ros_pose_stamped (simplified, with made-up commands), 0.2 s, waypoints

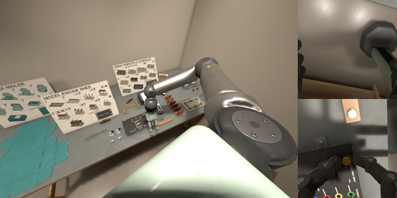R 409 -262 57, 0 -1 -100, -96 30 0, 15, tips 0 -18 145, 23 92 138, 0 15 146, -23 92 138. L 317 483 384, 0 0 -100, 0 -100 0, 126, tips 0 76 145, 23 -74 147, 0 -74 147, -23 -74 147. Base. Head -34 49. Camera 118 -44 739, 54 -37 -75, -57 -82 0
right_pose: {position: {x: 0.4085, y: -0.2617, z: 0.0572}, orientation: {x: 0.593, y: -0.805, z: 0.005, w: 0.004}}
right_gripper: {position: 0.0155}
right_thumb: {thumb_x: 0.0000, thumb_y: -0.0178, thumb_z: 0.1447}
right_index: {index_x: 0.0230, index_y: 0.0921, index_z: 0.1379}
right_middle: {middle_x: 0.0000, middle_y: 0.0153, middle_z: 0.1464}
right_ring: {ring_x: -0.0230, ring_y: 0.0919, ring_z: 0.1380}
left_pose: {position: {x: 0.3172, y: 0.4834, z: 0.3839}, orientation: {x: 1.000, y: 0.000, z: -0.001, w: 0.001}}
left_gripper: {position: 0.1261}
left_thumb: {thumb_x: 0.0000, thumb_y: 0.0757, thumb_z: 0.1449}
left_index: {index_x: 0.0230, index_y: -0.0741, index_z: 0.1465}
left_middle: {middle_x: 0.0000, middle_y: -0.0741, middle_z: 0.1465}
left_ring: {ring_x: -0.0230, ring_y: -0.0741, ring_z: 0.1465}
base: {forward: 0.0000, left: 0.0000, turn_left: 0.000}
head: {pan: -0.602, tilt: 0.851}

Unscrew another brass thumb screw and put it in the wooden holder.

right_pose: {position: {x: 0.4084, y: -0.2616, z: 0.0568}, orientation: {x: 0.380, y: -0.925, z: 0.006, w: 0.004}}
right_gripper: {position: 0.0072}
right_thumb: {thumb_x: 0.0000, thumb_y: -0.0138, thumb_z: 0.1447}
right_index: {index_x: 0.0230, index_y: 0.1029, index_z: 0.1295}
right_middle: {middle_x: 0.0000, middle_y: 0.0103, middle_z: 0.1464}
right_ring: {ring_x: -0.0230, ring_y: 0.1028, ring_z: 0.1295}
left_pose: {position: {x: 0.3172, y: 0.4833, z: 0.3840}, orientation: {x: 1.000, y: 0.000, z: -0.001, w: 0.001}}
base: {forward: -0.0001, left: 0.0000, turn_left: 0.000}
